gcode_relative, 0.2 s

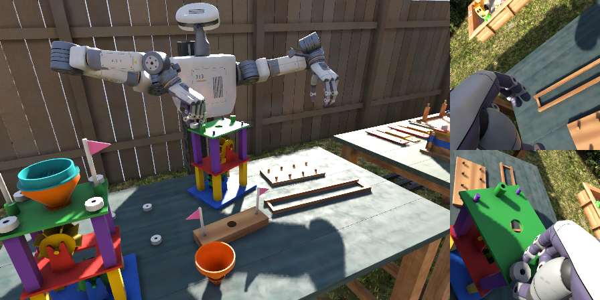R 432 -168 273, 0 0 -100, 61 79 0, 12, tips 14 27 124, 15 64 125, 6 44 64, -10 41 58, -22 41 52. L 479 320 302, 0 0 -100, -100 0 0, 60, tips 15 -9 124, 24 -84 125, 6 -84 125, -10 -40 66, -22 -40 59. Base. Camera 1243 -389 529, -85 34 -40, 39 92 -4

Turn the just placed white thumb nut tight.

T1 G91 G1 X0.0 Y0.5 Z-0.1 A-0.1 B0.2 C-17.2 S0.0
T1 M100 (middle) 0.1 1.0 -1.5
T2 G91 G1 X0.0 Y0.0 Z0.0 A0.0 B0.0 C0.0 S59.9
